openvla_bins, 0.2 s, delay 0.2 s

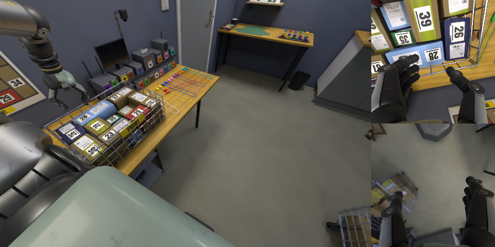R 453 59 240, 0 66 75, -54 -63 55, 126, tips 0 -75 145, 23 74 147, 0 74 147, -23 74 147. L -499 -93 593, -7 70 71, -73 45 -52, 56, tips 0 37 145, 23 -37 147, 0 -37 147, -23 -37 147. Base. Head 29 49. Camera 615, 0 -66 -75

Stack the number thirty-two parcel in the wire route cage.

128 128 128 128 128 128 255 128 128 128 128 128 128 128 128 128 128 128 128 108 125 141 132 142 138 115 128 128 128 128 128 128 128 128 128 128 128 128 128 128 128 128 128
